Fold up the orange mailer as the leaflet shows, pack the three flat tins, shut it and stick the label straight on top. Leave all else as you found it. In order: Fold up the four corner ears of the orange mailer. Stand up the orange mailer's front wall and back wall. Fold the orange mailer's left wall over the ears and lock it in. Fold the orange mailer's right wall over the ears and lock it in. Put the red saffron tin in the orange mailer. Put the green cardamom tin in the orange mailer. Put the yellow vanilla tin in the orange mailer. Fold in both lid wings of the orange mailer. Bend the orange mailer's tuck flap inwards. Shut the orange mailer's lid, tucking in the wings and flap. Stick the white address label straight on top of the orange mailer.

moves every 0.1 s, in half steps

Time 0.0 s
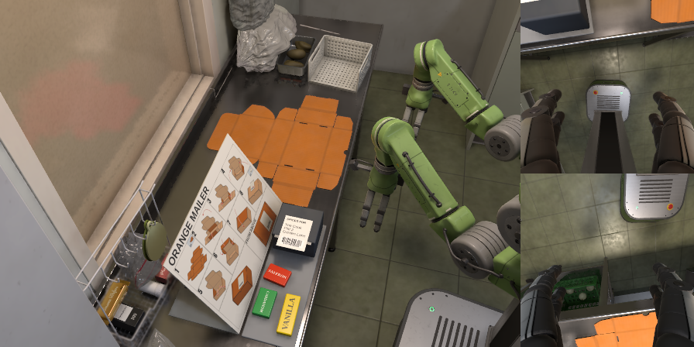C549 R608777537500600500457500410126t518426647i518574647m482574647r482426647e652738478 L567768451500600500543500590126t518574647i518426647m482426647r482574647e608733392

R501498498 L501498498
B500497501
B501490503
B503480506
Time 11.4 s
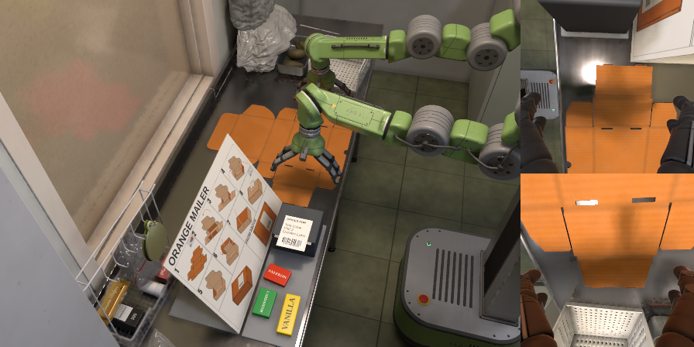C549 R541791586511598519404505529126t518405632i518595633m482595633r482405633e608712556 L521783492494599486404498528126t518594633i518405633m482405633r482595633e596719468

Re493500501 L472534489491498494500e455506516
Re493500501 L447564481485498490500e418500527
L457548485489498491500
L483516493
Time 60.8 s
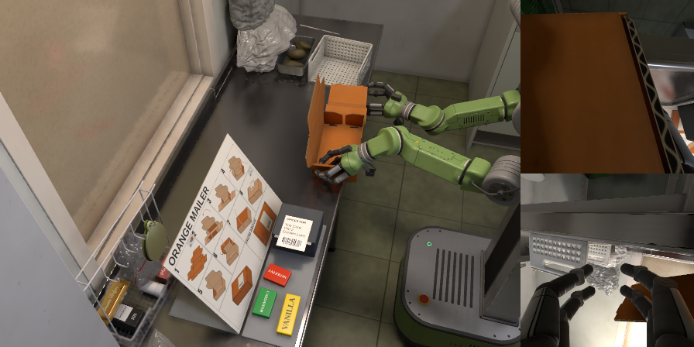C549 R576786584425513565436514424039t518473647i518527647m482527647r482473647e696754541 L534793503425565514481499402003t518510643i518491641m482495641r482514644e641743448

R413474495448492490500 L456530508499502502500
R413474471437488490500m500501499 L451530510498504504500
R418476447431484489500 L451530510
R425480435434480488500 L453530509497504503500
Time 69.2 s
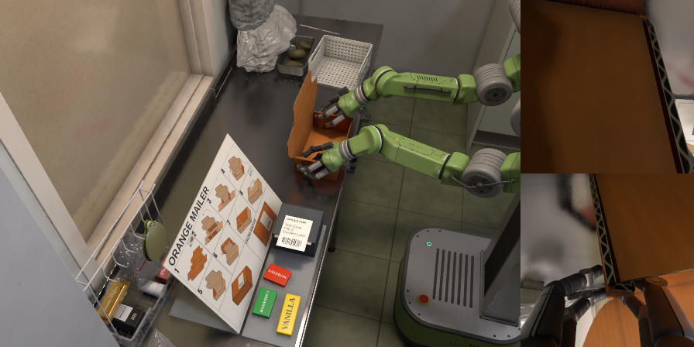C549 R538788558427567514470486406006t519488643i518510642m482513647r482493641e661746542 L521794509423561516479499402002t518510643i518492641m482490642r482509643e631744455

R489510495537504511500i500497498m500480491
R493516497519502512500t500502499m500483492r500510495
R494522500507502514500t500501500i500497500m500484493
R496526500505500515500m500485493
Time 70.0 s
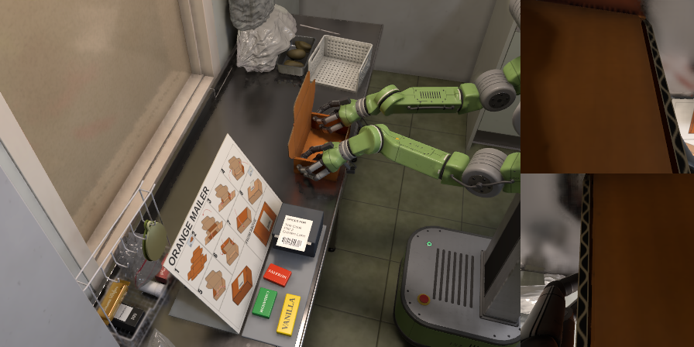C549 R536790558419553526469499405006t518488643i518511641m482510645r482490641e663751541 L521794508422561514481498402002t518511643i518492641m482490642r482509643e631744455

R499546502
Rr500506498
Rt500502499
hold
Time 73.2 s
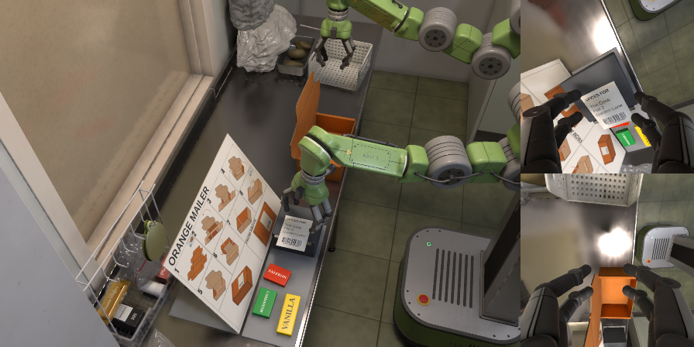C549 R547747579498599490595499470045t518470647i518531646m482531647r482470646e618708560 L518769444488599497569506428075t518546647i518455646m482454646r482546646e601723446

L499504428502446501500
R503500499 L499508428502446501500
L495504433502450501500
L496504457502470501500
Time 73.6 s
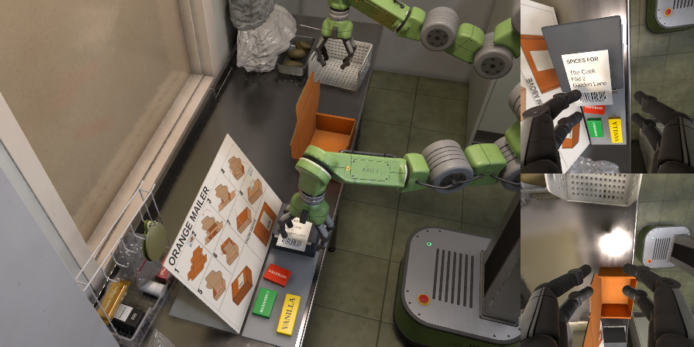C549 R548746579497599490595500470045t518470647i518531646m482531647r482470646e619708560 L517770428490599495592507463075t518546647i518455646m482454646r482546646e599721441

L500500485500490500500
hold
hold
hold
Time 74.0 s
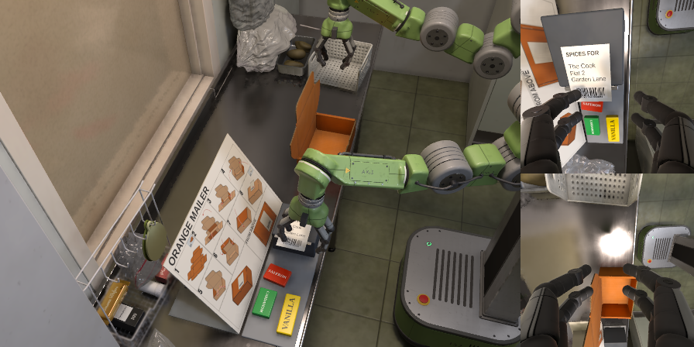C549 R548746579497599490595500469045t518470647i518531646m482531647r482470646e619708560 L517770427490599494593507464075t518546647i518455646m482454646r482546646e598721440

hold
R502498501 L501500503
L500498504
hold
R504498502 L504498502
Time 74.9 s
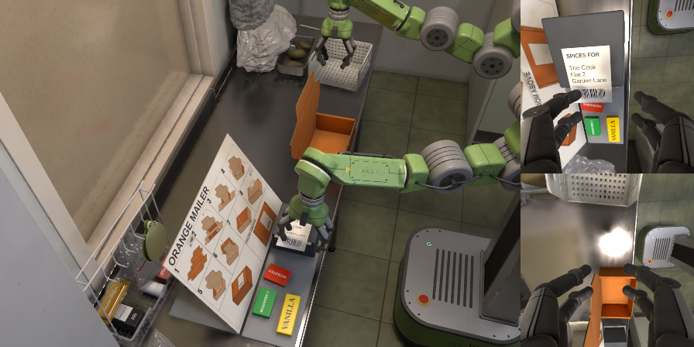C549 R548746579497599490595500469045t518470647i518531646m482531647r482470646e619708560 L517770427490599494593507464075t518546647i518455646m482454646r482546646e598721440

R501500498 B518527500
B523534500
B522532501
B515522501
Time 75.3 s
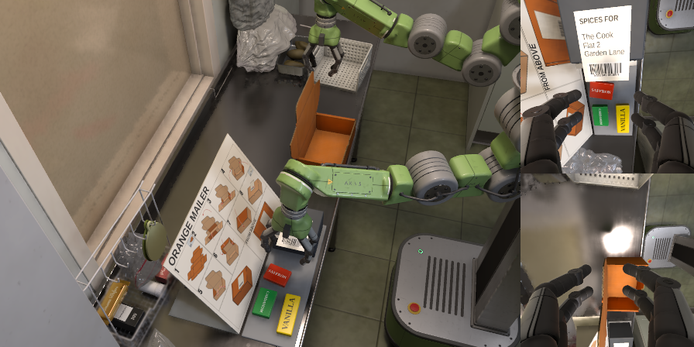C549 R535747569497600490595500470045t518470647i518531646m482531647r482470646e607708550 L504771417491599494593507464075t518546647i518455646m482454646r482546646e586721431

hold
hold
hold
hold
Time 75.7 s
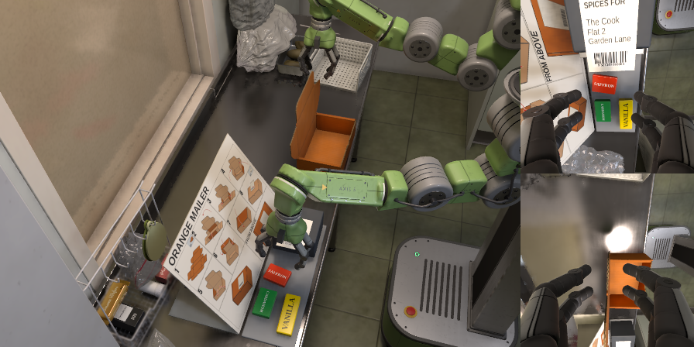C549 R535746568496599490595500470045t518470647i518531646m482531647r482470646e606708549 L504769416490599494593507464075t518546647i518455646m482454646r482546646e586721429

hold
hold
hold
hold
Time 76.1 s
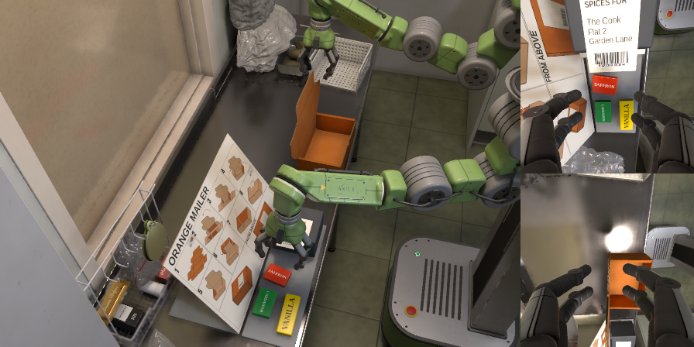C549 R534747568497599490595500470045t518470647i518531646m482531647r482470646e605708549 L503771416491599494593507464075t518546647i518455646m482454646r482546646e585721429

hold
hold
L498536504499506497500t500501500i500499500m500499500r500501500
L488578502497510492500
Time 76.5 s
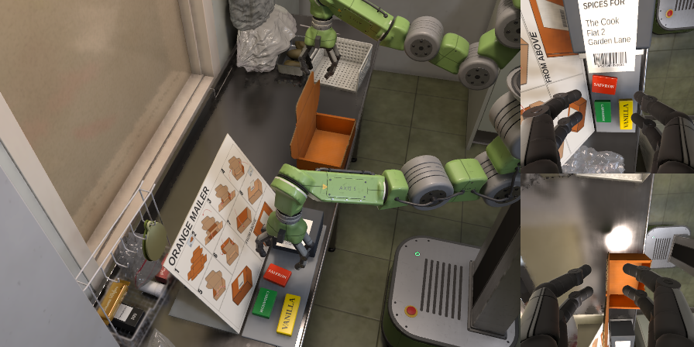C549 R535746568497599490595500470045t518470647i518531646m482531647r482470646e605708549 L503773416491599494592506462075t518546647i518455646m482454646r482546646e584722429

L485596500495512491500
L487590501497512492500i500499500
L496570500
L502548501
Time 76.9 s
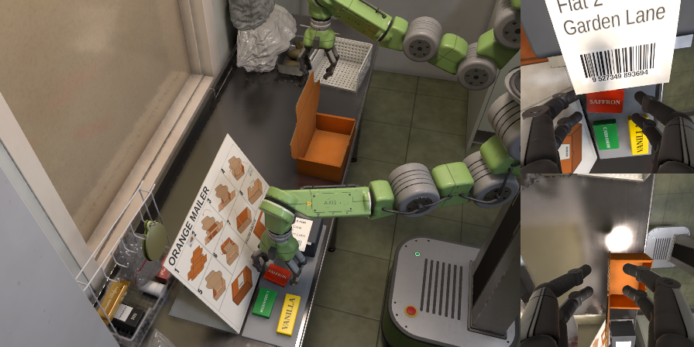C549 R534746567497599490595500470045t518470647i518531646m482531647r482470646e605708549 L500792416497600493590499456076t518546647i518454646m482454646r482546646e579727429

L506524502499502502500
hold
L502498501499500502500
hold
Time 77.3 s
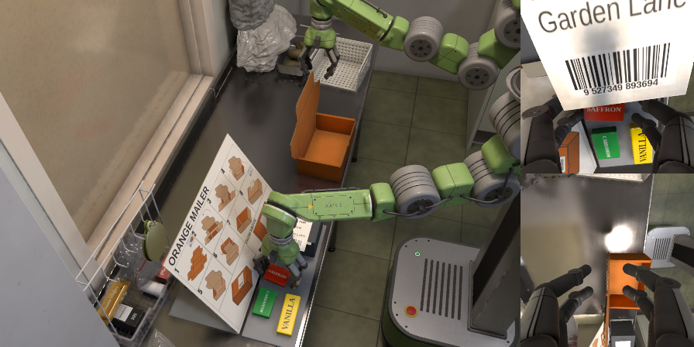C549 R534746568497599490595500470045t518470647i518531646m482531647r482470646e605708549 L500795416496600492589500455077t518547647i518454646m482454646r482546646e580729430

Lt500497500i500503500m500503500r500497500
Lt500495500i500505500m500505500r500495500
Li500505500m500505500r500495500
Lt500495500i500505500m500505500r500495500
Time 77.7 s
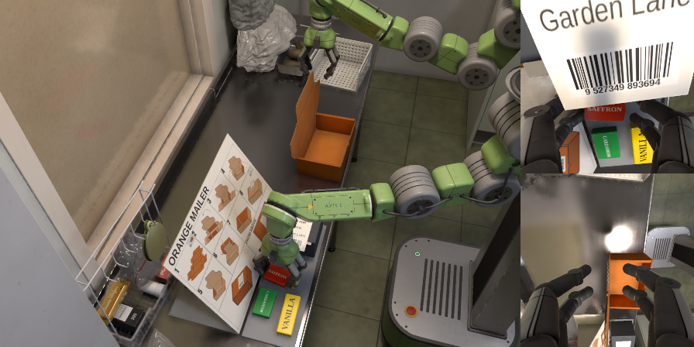C549 R534746568497599490595500470045t518470647i518531646m482531647r482470646e605708549 L500795416496600492589500455070t518543647i518457646m482457646r482543646e580729430

Lt500495500i500505500m500505500r500495500
Lt500495500i500505500m500505500r500495500
Lt500495500i500505500m500505500r500495500
Lt500499500i500501500m500501500r500499500
Lt500493499i500510499m500510499r500490499
Lt500487498i500520497m500520497r500481497
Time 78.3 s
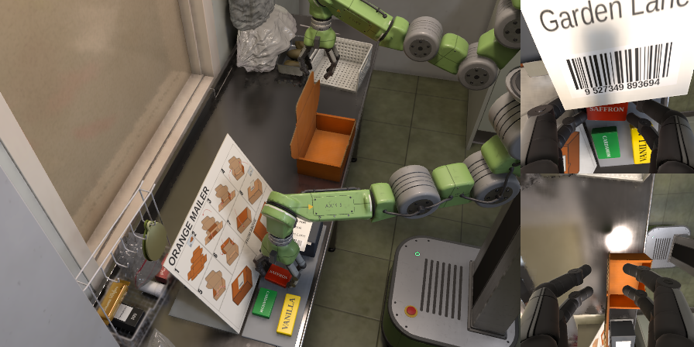C549 R534746568497599490595500470045t518470647i518531646m482531647r482470646e605708549 L500795416496600492589500455059t518537647i518462647m482462647r482537646e580729430

L503492499t500482496i500526494m500526494r500475494
L503456499
L504416502
L504396506500502500500r500476495
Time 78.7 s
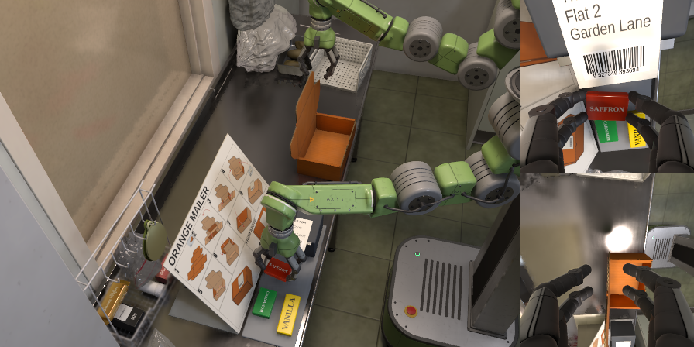C549 R534746567497599490595500470045t518470647i518531646m482531647r482470646e605708549 L500784416495600492589501455058t518537646i518463646m482463646r482537646e580726430

L508396516500506500500
L515412543498516499500
L522434567499526497500
L529462587499534497500
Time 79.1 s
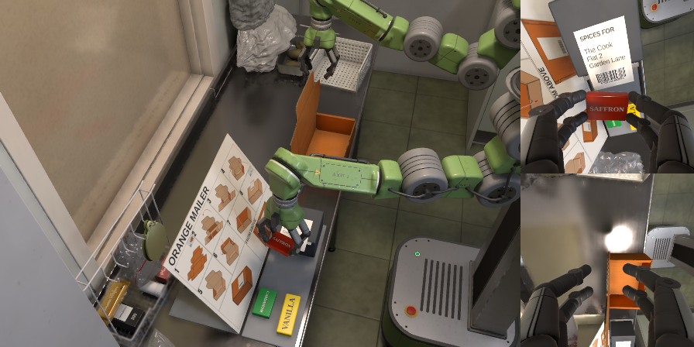C549 R534746568497599490595500470045t518470647i518531646m482531647r482470646e605708549 L504767426494600492582500443058t518537646i518463646m482463646r482537646e583719433

L532482597497538497500
L535494600497540497500
L535496600498540499500
R503498499 L535496600498540499500
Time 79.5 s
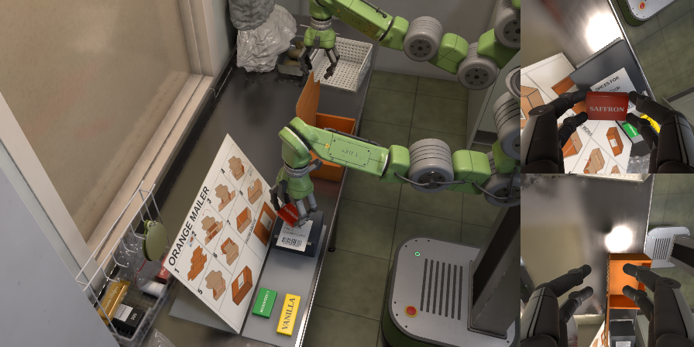C549 R534746568497599490595500470045t518470647i518531646m482531647r482470646e605708549 L511766448493599491562498422058t518537646i518463646m482463646r482537646e589719440

L535496600499540497500
L534496598499538497500
L534496598499538497500
L534496598498540499500
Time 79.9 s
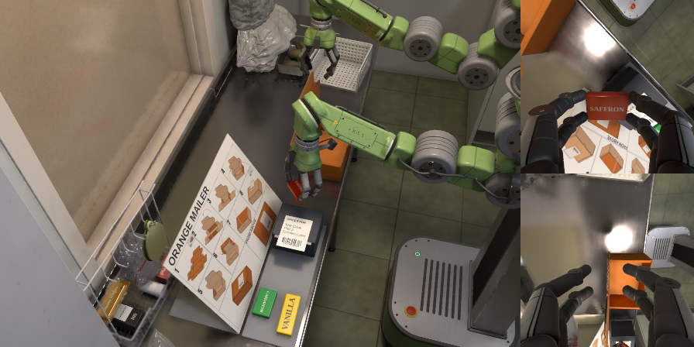C549 R534746568497599490595500470045t518470647i518531646m482531647r482470646e605708549 L518765469492599491537495407058t518537646i518463646m482463646r482537646e594719447

L534498598498540499500
L534498598499538497500
L534496598499538497500
L534496598499538497500
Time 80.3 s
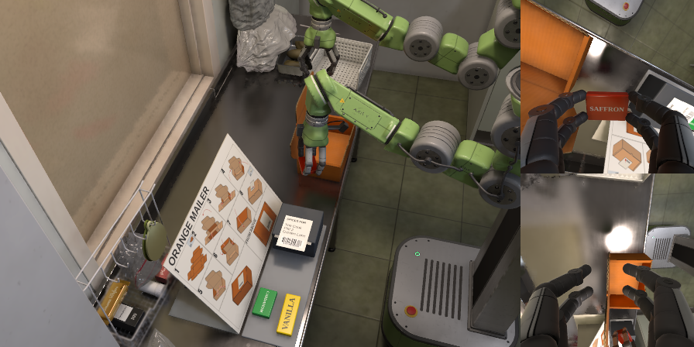C549 R534746568497599490595500470045t518470647i518531646m482531647r482470646e605708549 L524765490490599492509493401058t518537646i518463646m482463646r482537646e595719455

L534496598498538499500
L532498597500540500500
L531500595500538500500
L526510590499536497500
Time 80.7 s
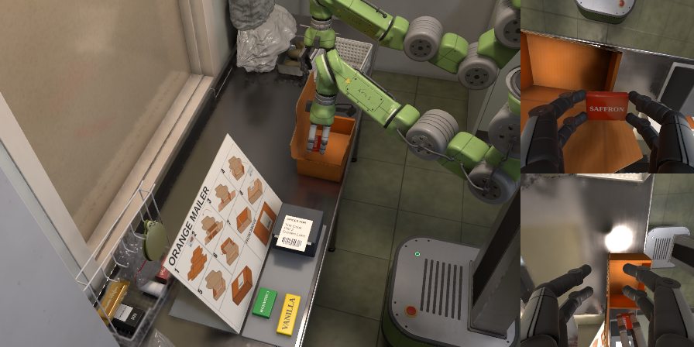C549 R534746568497599490595500470045t518470647i518531646m482531647r482470646e605708549 L531765511489599493481491402058t518537646i518463646m482463646r482537646e595718464

L517524585499532497500
L500546565500524500500
L487560542502514501500
L488542519502506501500
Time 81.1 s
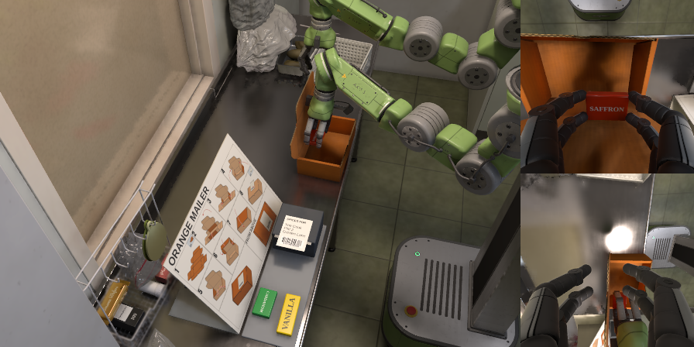C549 R534746568497599490595500470045t518470647i518531646m482531647r482470646e605708549 L531775524489599494466490406058t518537646i518463646m482463646r482537646e592720473

hold
hold
hold
L502498496502500501500
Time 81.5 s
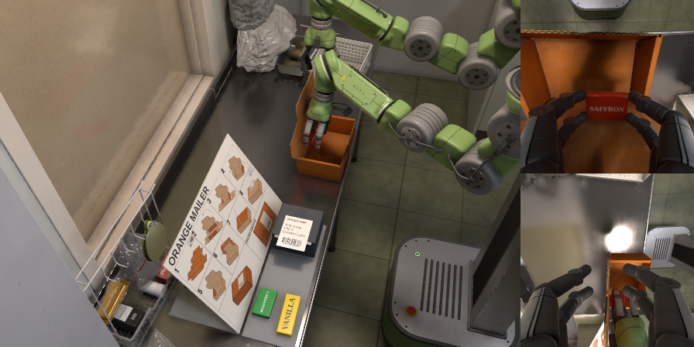C549 R534746568497599490595500470045t518470647i518531646m482531647r482470646e605708549 L530776524489599494466491406058t518537646i518463646m482463646r482537646e592721473

L501500498
L502518501
L503546508
L505568509
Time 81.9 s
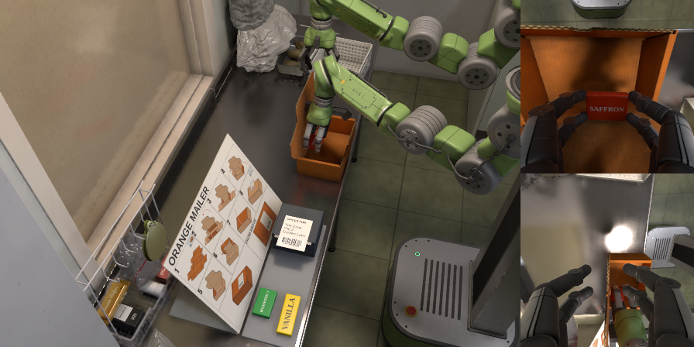C549 R534746568497599490595500470045t518470647i518531646m482531647r482470646e605708549 L531783525489599494466491406058t518537646i518463646m482463646r482537646e592723473

L505576504
L503566499
L501544498
L501522498
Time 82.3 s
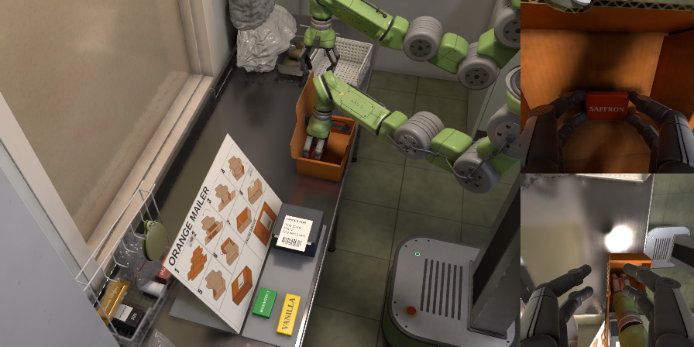C549 R534746568497599490595500470045t518470647i518531646m482531647r482470646e605708549 L531795526489599494466491406058t518537646i518463646m482463646r482537646e592728474

hold
L503502497
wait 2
Lt500492498i500512498m500512498r500488498
Lt500499500i500500501m500500501r500499500
Lt500501500i500499500m500499500r500501500
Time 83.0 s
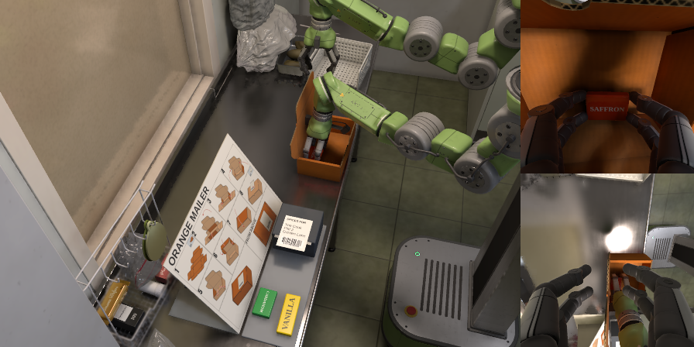C549 R534746568497599490595500470045t518470647i518531646m482531647r482470646e605708549 L531795526489599495466491406060t518538646i518462646m482462647r482538647e592729474

Lt500501500i500498500m500499500r500501500
Lt500502500i500498500m500498500r500501500
Lt500502500i500497500m500497500r500502500
Lt500504500i500494501m500495500r500505500
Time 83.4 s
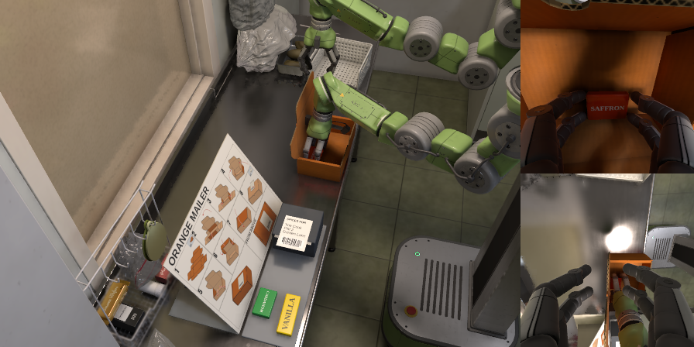C549 R534746568497599490595500470045t518470647i518531646m482531647r482470646e605708549 L531795526489599495466491406063t518541647i518462646m482460647r482540647e592729474

Li500493501m500496500r500504500
Li500492501
Li500492501
Li500492500
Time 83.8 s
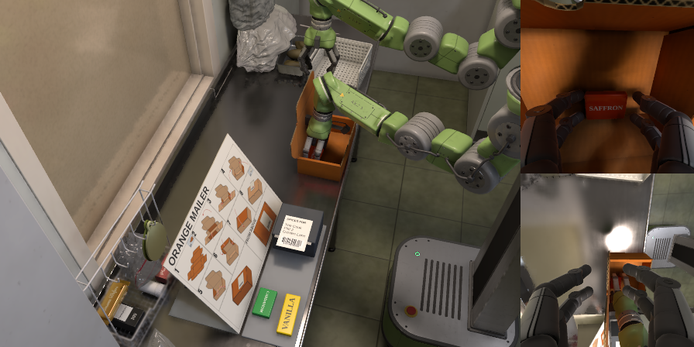C549 R534746568497599490595500470045t518470647i518531646m482531647r482470646e605708549 L531795526489599495466491406068t518544646i518459646m482457647r482543647e592729474

L503500499i500492500
hold
L503498499i500494500
hold
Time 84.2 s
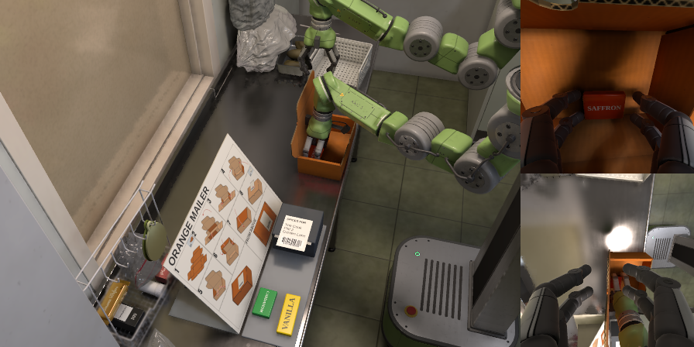C549 R534746568497599490595500470045t518470647i518531646m482531647r482470646e605708549 L531795526489599495466491406074t518544646i518453646m482456647r482543647e592729474

hold
Li500499501
Li500500501
L502500496i500501501
L500500494i500501500
Li500502500
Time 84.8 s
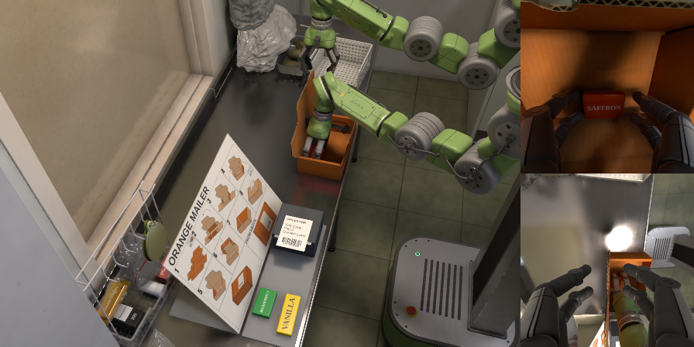C549 R534746568497599490595500470045t518470647i518531646m482531647r482470646e605708549 L531795526489599495466491406075t518544646i518452647m482456647r482543647e592729473

Li500503500
Li500504500
L502500496i500505500
L504480495t500506500i500499500m500494500r500506500
L511436494i500497500
L516400492
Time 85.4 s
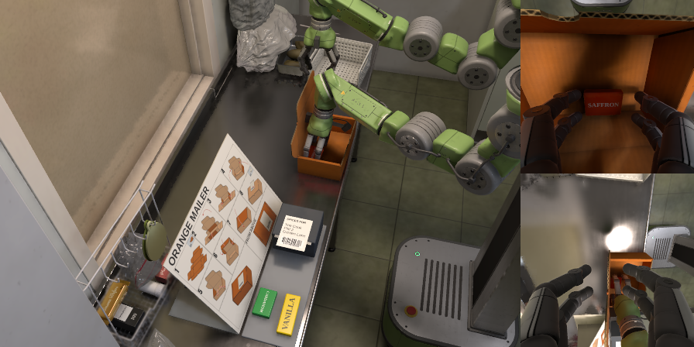C549 R534746568497599490595500470045t518470647i518531646m482531647r482470646e605708549 L531789525489599495466491406078t518548647i518453647m482452647r482547647e593727473

L519388490
L512394475
L500412448
L484438422501498498500
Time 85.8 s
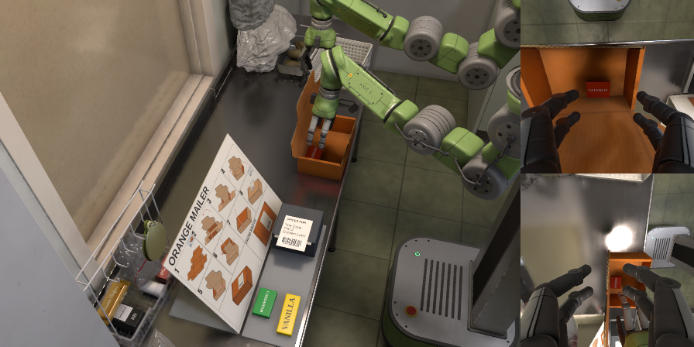C549 R534746568497599490595500470045t518470647i518531646m482531647r482470646e605708549 L533768519488599495466491406082t518549646i518451647m482451647r482549647e595719469

L473468403
L468490392501498498500
L467500391
L465502391501498498500
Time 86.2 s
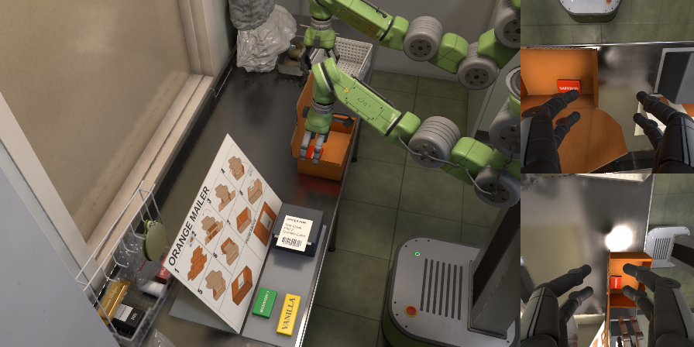C549 R534746568497599490595500470045t518470647i518531646m482531647r482470646e605708549 L527764498489599496467493406082t518549646i518451647m482451647r482549647e596720458

L466500393
L466500393
L466502393502498501500
L466502393
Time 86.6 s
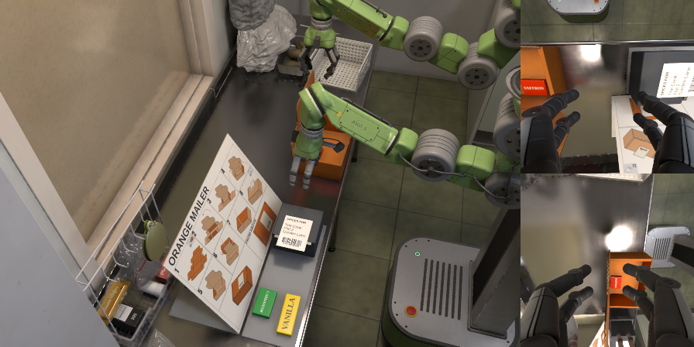C549 R534746568497599490595500470045t518470647i518531646m482531647r482470646e605708549 L518765476490599498468495405082t518549646i518451647m482451647r482549647e595721449

L466502393
L466500393500498500500
L466500393
L468502394500498500500
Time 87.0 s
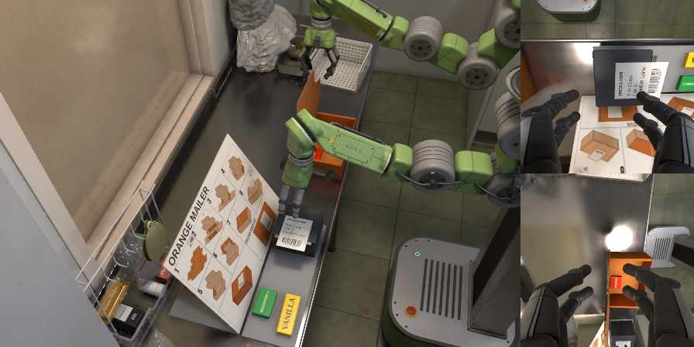C549 R534746568497599490595500470045t518470647i518531646m482531647r482470646e605708549 L511765453490600499469496405082t518549646i518451647m482451647r482549647e591722441

L467500396502498501500
L466500393
L466500393500500500500
L467502396500498500500
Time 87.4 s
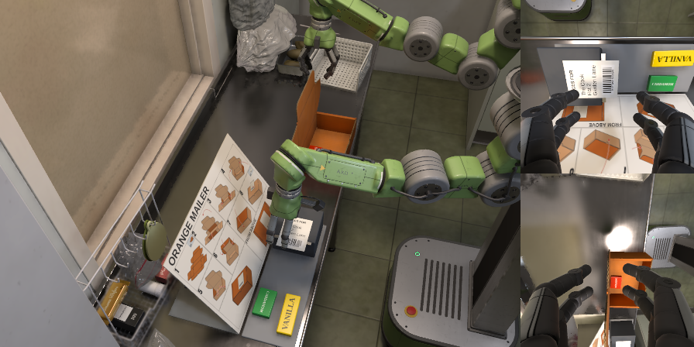C549 R534746568497599490595500470045t518470647i518531646m482531647r482470646e605708549 L504766433491600500469498405082t518549646i518451647m482451647r482549647e584721433

L465500395502498501500
L467502396
L466506398500498500500
L469522405500498500500
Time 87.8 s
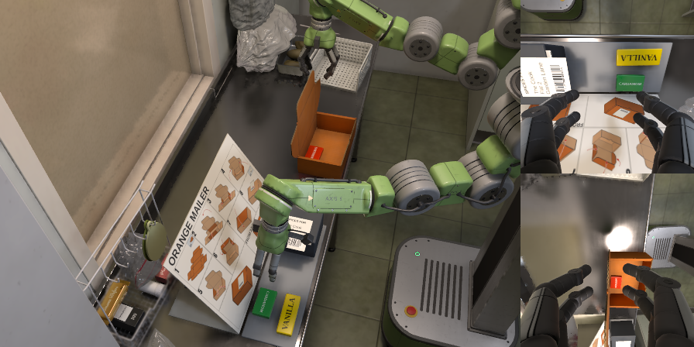C549 R534746567497599490595500470045t518470647i518531646m482531647r482470646e605708549 L495767408492600502470500405082t518549646i518451647m482451647r482549647e575718423

L475542419
L481564440
L488578465
L495570485
